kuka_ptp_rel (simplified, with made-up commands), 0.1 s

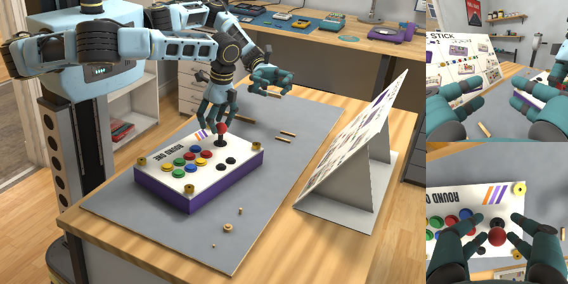R joints 110 -3 -109 68 -59 82 160, 461 72 120, -8 0 -100, 9 100 -1, 43, tips 18 -30 131, 19 30 131, -19 25 129, -19 -25 130. L joints 100 93 -118 118 -147 -17 -44, 529 269 178, 78 -63 -7, -63 -78 0, 39, tips 18 28 112, 19 -28 112, -19 -27 112, -19 27 112. Torso joints 654. Base. Camera 1082 -743 679, -52 68 -52, 78 63 3

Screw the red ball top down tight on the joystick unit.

R: GRIP(43.7)
L: GRIP(38.9)
